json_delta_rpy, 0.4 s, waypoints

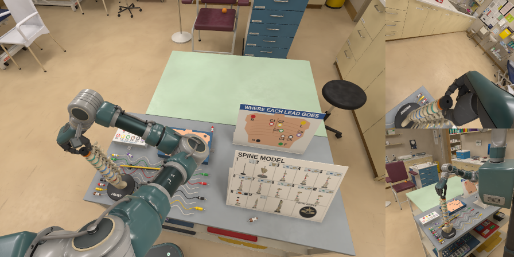R 426 12 393, 0 1 -100, 9 100 1, 12, tips 11 27 125, 20 64 126, 7 44 70, -10 41 62, -21 40 56. Base. Camera 20 -324 969, 57 -8 -82, -20 -98 -5

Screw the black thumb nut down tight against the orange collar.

{"arm": {"position": {"x": -0.6, "y": -0.2, "z": 0.3}, "grip": 0.16, "thumb": {"thumb_x": 6.4, "thumb_y": -3.6, "thumb_z": -1.0}, "index": {"index_x": -5.6, "index_y": 3.5, "index_z": -0.3}, "middle": {"middle_x": 0.0, "middle_y": 0.0, "middle_z": -0.8}, "ring": {"ring_x": -0.1, "ring_y": 0.0, "ring_z": -0.6}, "little": {"little_x": -0.5, "little_y": 0.0, "little_z": 0.1}}}
